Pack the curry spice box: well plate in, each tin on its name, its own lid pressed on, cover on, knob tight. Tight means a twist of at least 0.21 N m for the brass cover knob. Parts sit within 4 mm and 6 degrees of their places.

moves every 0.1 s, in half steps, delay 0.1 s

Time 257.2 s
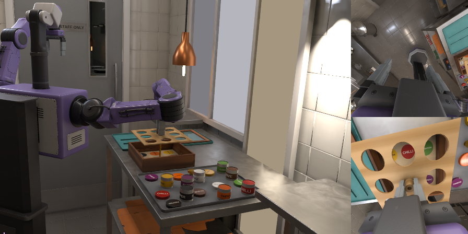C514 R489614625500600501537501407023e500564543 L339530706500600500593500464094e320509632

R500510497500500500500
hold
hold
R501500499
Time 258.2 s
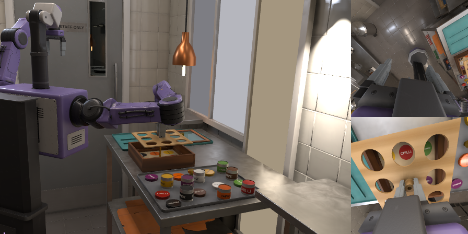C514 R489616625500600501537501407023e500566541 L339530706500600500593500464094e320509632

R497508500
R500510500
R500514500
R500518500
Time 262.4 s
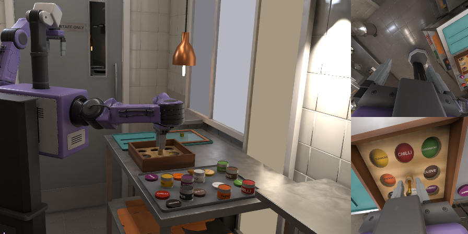C514 R489627624499600500537500407033e500568542 L339530706500600500593500464094e320509632

R589446456500534500500
R608480447500542500500
R617506442497546500500
R620516442497548500531
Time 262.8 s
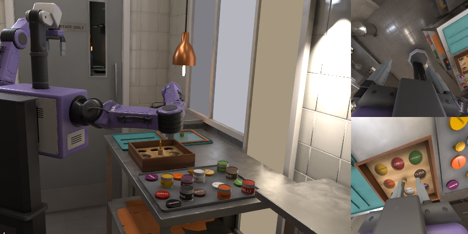C514 R502616619499600500521500402033e499575536 L339530706500600500593500464094e320509632

R620520442499548499500
R620522442499550499500
R620522439499550499500
R620524439497550497500
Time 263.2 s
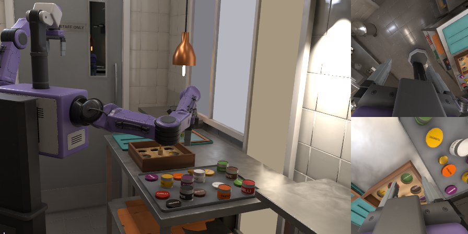C514 R522619609499600500493500400064e497583531 L339530706500600500593500464094e320509632

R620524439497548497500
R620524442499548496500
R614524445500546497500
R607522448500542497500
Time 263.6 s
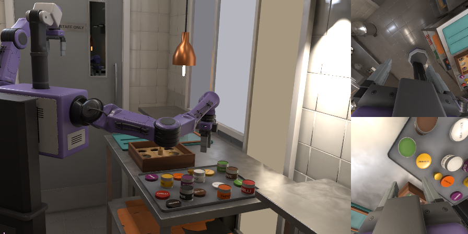C514 R545623598499600500461500408064e497583532 L339530706500600500593500464094e320509632

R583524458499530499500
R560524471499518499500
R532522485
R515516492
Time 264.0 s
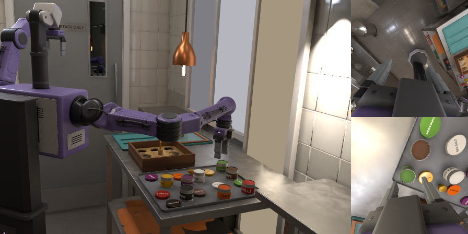C514 R558627592499600500447499415064e498579534 L339530706500600500593500464094e320509632

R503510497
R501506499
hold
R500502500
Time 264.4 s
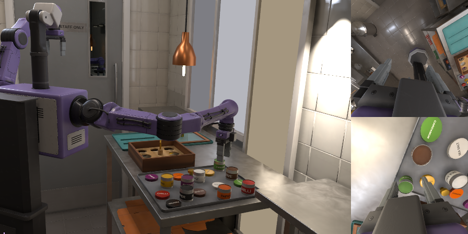C514 R560629591500600500446500416064e498579534 L339530706500600500593500464094e320509632

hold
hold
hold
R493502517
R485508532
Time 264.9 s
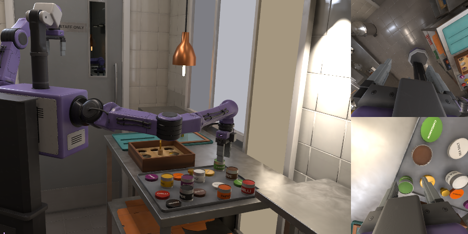C514 R560629591500600500446500416064e498579534 L339530706500600500593500464094e320509632

R482524540
R483536539
R490540525501500499500
R495532512
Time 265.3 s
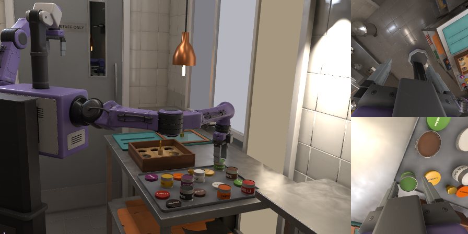C514 R557633597500600499446499416064e499575536 L339530706500600500593500464094e320509632

R500520503
hold
R500502500
R500500500500500500475
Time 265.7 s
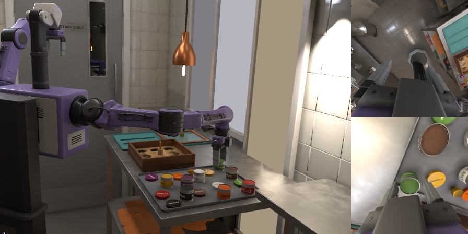C514 R557637598500600500446500416064e499575537 L339530706500600500593500464094e320509632

hold
hold
R499500499
hold
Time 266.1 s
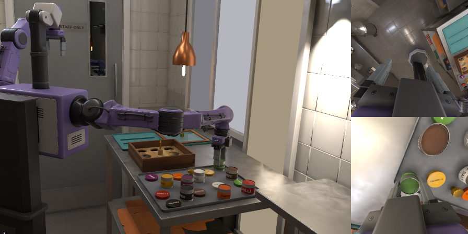C514 R557637598500600500446500416049e499575537 L339530706500600500593500464094e320509632

hold
hold
R499482501
R493464504
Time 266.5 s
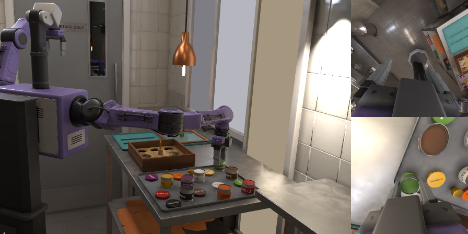C514 R557637598500600500446500416049e499575537 L339530706500600500593500464094e320509632

R477438510
R456422517
R429422525
R406432535
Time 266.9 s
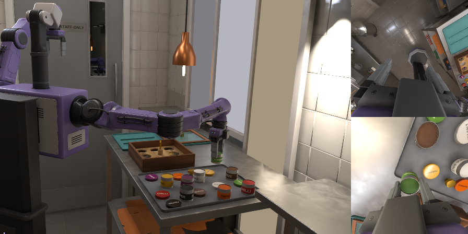C514 R551625601501600501446501416049e499578535 L339530706500600500593500464094e320509632

R390452541
R380468545499500501500
R377484545
R377500545
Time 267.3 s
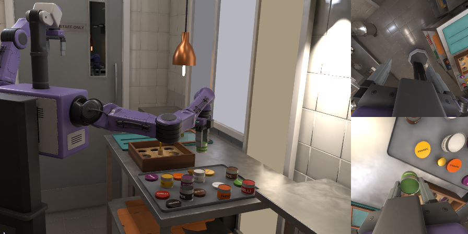C514 R534618607501600500446500416049e498581533 L339530706500600500593500464094e320509632

R387518541
R403536535
R433548524
R464548513
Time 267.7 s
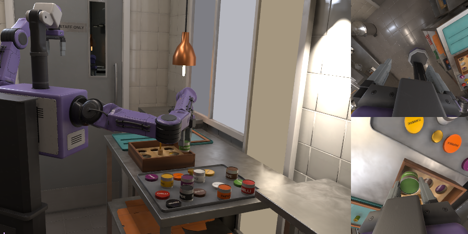C514 R514623614501600499446500416049e498581533 L339530706500600500593500464094e320509632

R486538505
R496524501
R499512501
R499506501
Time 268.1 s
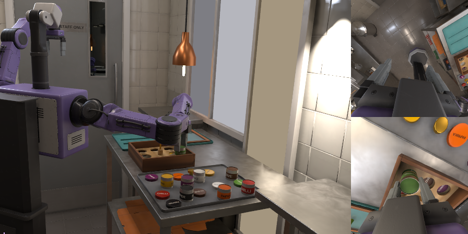C514 R512628615500600500446500416049e498582533 L339530706500600500593500464094e320509632

hold
hold
hold
R500506500
R500512500
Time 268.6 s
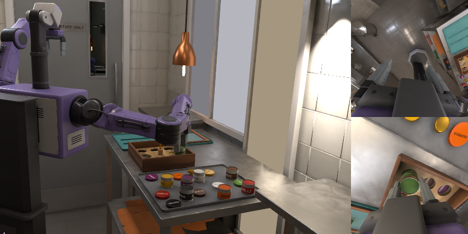C514 R512628615500600500446500416049e498582533 L339530706500600500593500464094e320509632

R500520500
R500522500
R500526500
R500526500
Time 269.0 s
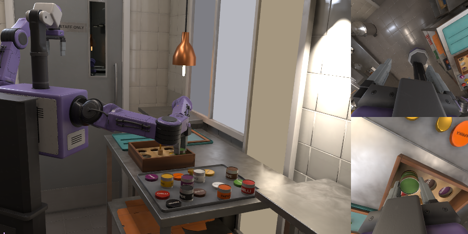C514 R512631615500600500446500416049e498583533 L339530706500600500593500464094e320509632

R499524499
R500518500e500498500
Re501492501
hold
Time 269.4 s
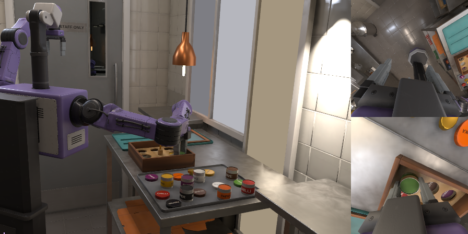C514 R512636615500600500446500416049e497584532 L339530706500600500593500464094e320509632

hold
hold
hold
R500500500500500500500
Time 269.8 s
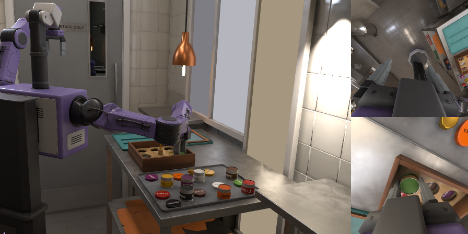C514 R512636615500600500446500416049e498583532 L339530706500600500593500464094e320509632

hold
hold
hold
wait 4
R500500500500500500510
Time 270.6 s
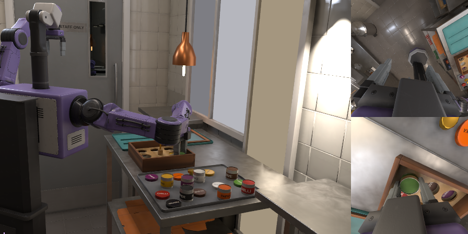C514 R512636615500600500446500416049e498583532 L339530706500600500593500464094e320509632

R500500500500500500509
hold
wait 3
R500484500
R500468500
